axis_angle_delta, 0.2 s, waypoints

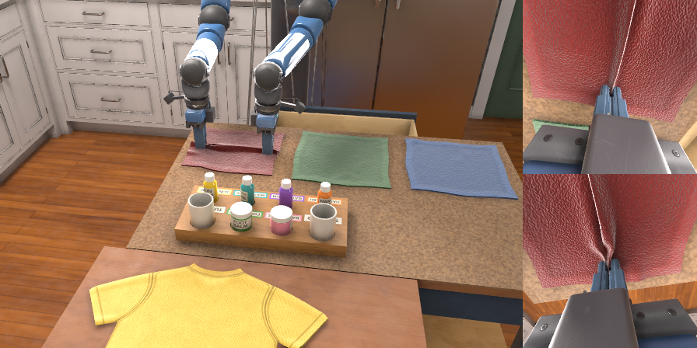R 656 -173 816, 0 0 -100, 100 1 0, 6. L 657 26 816, 1 0 -100, -100 -1 -1, 5. Base. Camera 1826 209 1541, -81 -14 -57, -17 99 -1

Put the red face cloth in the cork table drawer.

right position: 0.0 -0.1 -0.4; rotation: -0.64 0.66 -0.39 0.2; gripper: 0.5
left position: -0.1 0.1 -0.4; rotation: 0.74 0.67 0.03 0.4
base: 0.0 0.0 0.0
